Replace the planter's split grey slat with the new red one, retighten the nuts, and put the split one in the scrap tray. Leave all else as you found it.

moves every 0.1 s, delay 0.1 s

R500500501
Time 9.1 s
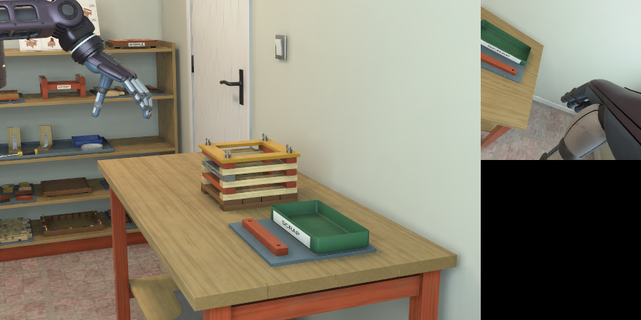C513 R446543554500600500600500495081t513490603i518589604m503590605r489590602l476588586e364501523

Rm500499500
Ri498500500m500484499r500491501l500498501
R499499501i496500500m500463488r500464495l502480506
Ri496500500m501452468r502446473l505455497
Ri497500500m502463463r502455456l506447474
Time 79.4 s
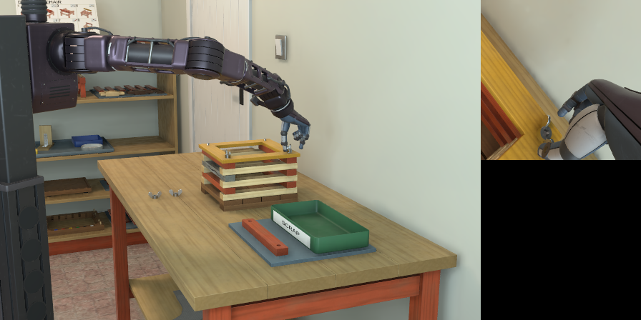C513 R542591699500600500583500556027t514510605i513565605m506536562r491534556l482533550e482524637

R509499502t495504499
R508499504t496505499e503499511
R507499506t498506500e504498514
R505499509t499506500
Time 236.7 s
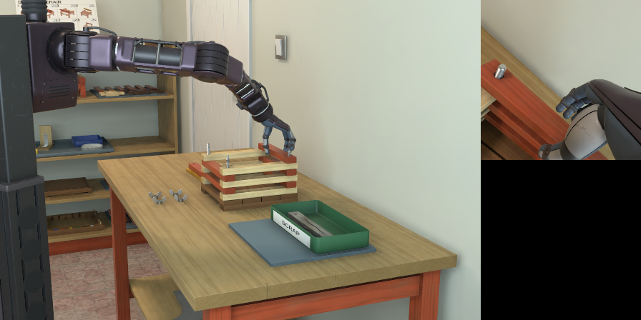C513 R531598720499600502593500537046t513510605i518569605m503569605r489570602l477571592e484527653

R498484501e501490499
R497475502e501488497
R493471504e501488497
R483476513
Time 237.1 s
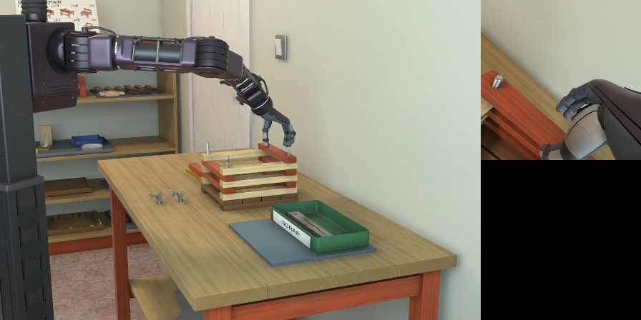C513 R530591721499600502593500537046t513510605i518569605m503569605r489570602l477571592e484524653

R472484523
R461493532
R456496536499500500500
R454499538e499498531
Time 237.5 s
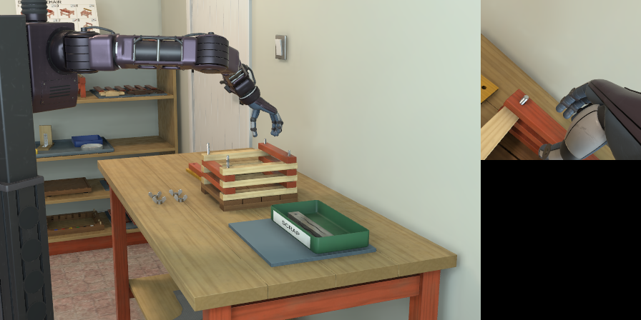C513 R519586730500600502593500537046t513510605i518569605m503569605r489570602l477571592e484522655

R453500538e498497536
R454500538
R455502537
R457510535500501500500
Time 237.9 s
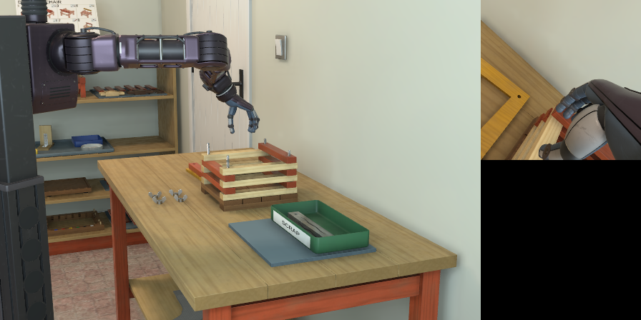C513 R503586745500600501593500537046t513510605i518569605m503569605r489570602l477571592e484522668

R460520532
R464531528
R467539526e484521537
R469543525
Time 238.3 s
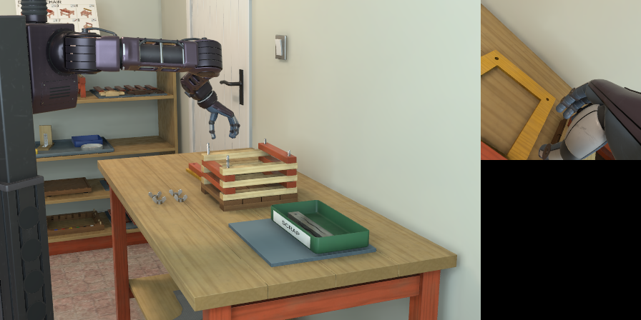C513 R488595757500600500593500536046t513510605i518569605m503569605r489570602l477571592e480527683

R469543525
R470541523500500499500
R473538521
R479529516
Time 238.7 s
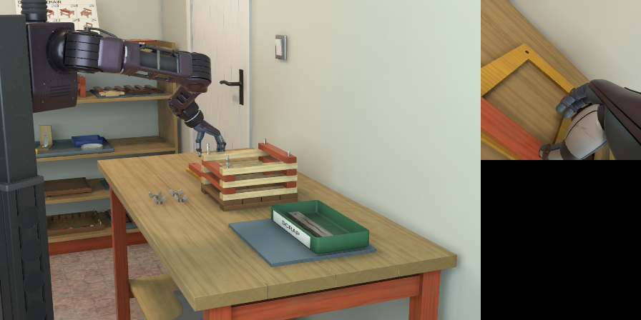C513 R477611766500600500593500536046t513510605i518569605m503569605r489570602l477571592e472537696

R485519511500500500500
R492508505
hold
R499500500
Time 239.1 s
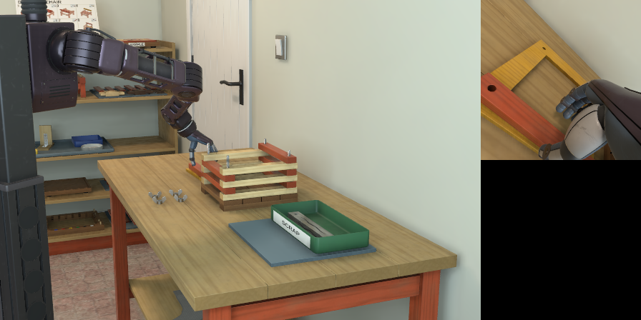C513 R472618770500600500593500536046t513510605i518569605m503569605r489570602l477571592e466543703

hold
hold
R499503499
R499507499
R499512500
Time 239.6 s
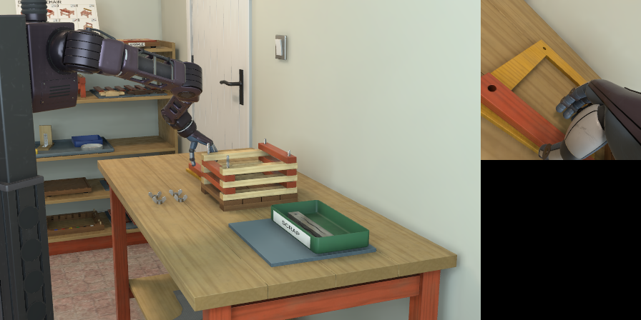C513 R473619770500600500593500536046t513510605i518569605m503569605r489570602l477571592e465544703

R499514500t500506500i500494500m500494500r500494500l500496500
R499513500t500512500i500488500m500488500r500488500l500490500e494507505
R499511500t499508500i500491500m500491500r500491500l500494499e495504503
R498506500t500511498i500495499m500497499r500494500l500494499
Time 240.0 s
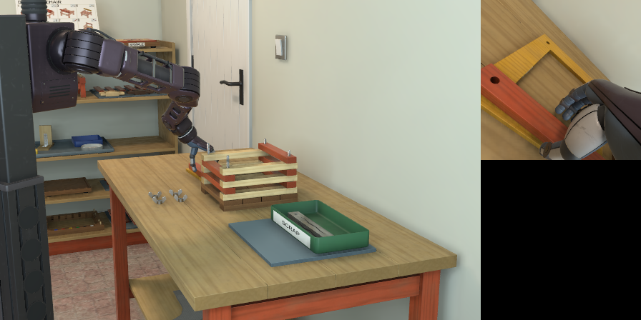C513 R473624770500600500593500536037t513515605i518564606m503564605r489565603l477567592e464547703

Rt500499500i500497500m500497500r500497500l500499500
Rt501514496i499491498m500495499r500494500l500492500
Rt503528490i499483495m501490497r501495498
Rt505539481i499479492m501489496r501493498
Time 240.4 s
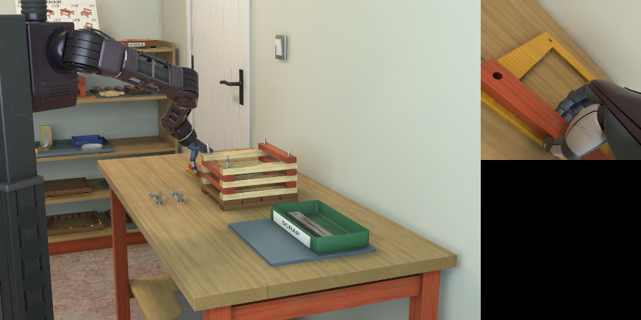C513 R473625770500600500593500536027t513519604i518558605m503559605r489558603l477561592e463547704

Rt504534485i500481494m501491497
R499499500t503532487i500482494m500491497r500496499l500499500
R499496500t501528489i500483495
R499490500t500523492i499486496m500493498r500497499
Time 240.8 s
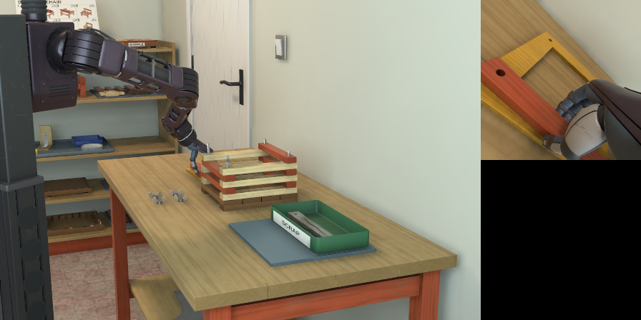C513 R472626770500600500593500536024t515521604i518558605m504558605r490557602l477555592e463547704

R499483500t499517495i499489497m500495499
R499479500t498512497i499492498m500496499r500498500
R499482500t498509498i499494499m500497499r500499500
R499488500t498507498i500495499m500498499
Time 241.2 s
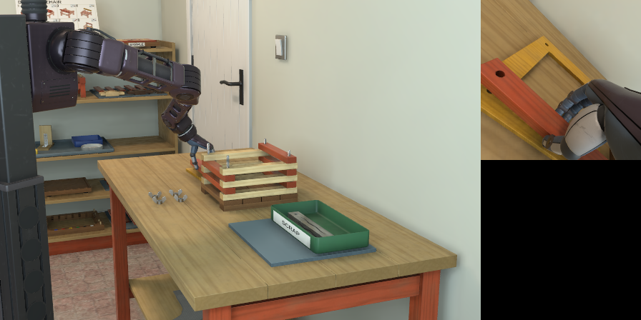C513 R473621770500600500593500536025t514520604i518558605m503558605r489557602l477554592e465545703

Rt498506498i500496499
Rt499508498i500495499
Rt500514497i500493498m500497499r500498499
Rt501522494i500489497m500495499r500497499
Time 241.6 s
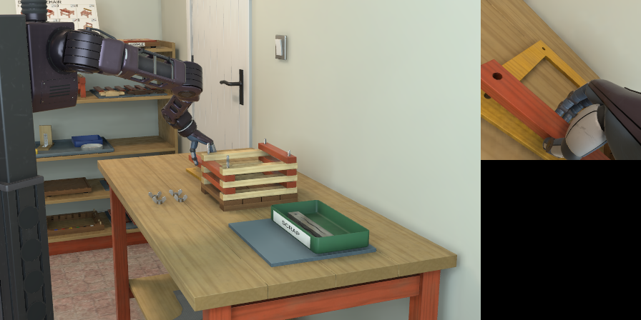C513 R473618770500600500593500536026t512519604i518558605m503558605r489558603l477554592e466543703

R499492498t502528491i500486496m500493498r501496499
R499482497t502526491
R500465494t502525492i499486496l500499500e513472494
R500451492t501521493i499488497r500497499e515454495
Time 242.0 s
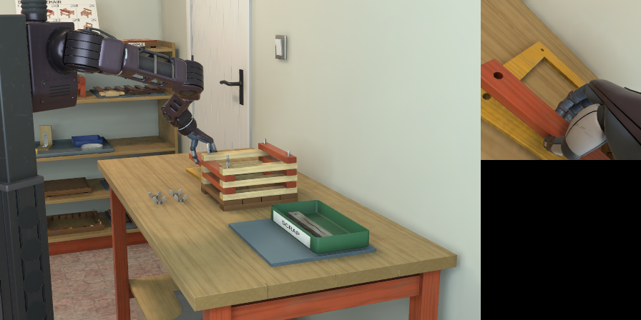C513 R473615770500600500593500536025t513521604i518558605m503558605r490558602l477554592e467542702

R502442489t500518495i499489497m500494498e514439494
R502441486t500515496i500491498m500495499
R504450478t500512497i500492498m501496499r500498500
R507462467t499510498i500494499m501497499r500499500e513456474
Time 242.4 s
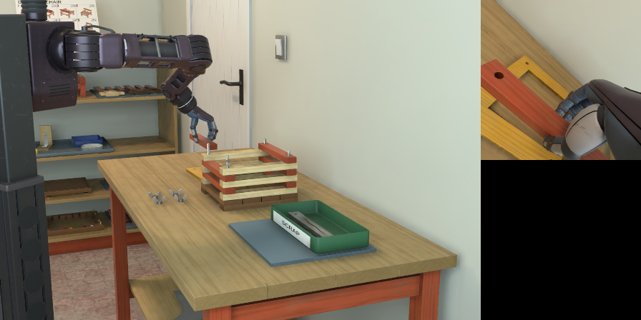C513 R474595766500600501593500536025t513520604i518558605m503558605r489558602l477554592e472523699

R510478454t499508498
R512490444i500495499
R513497439500501501500t500509498
R514499438t500512497i500494498r500498499e517496440
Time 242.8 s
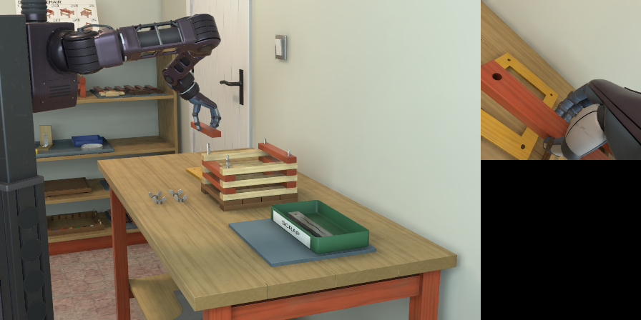C513 R477585750500600500593500536026t513519604i518558606m504558605r489558602l477554592e478511685

R514499438t501516496i499492498m500496499e513500437
R513499438t501518496i499491498m500495499e509508431
R513499439t501520495i499490498e504511427
R513500440i500489497m500494498
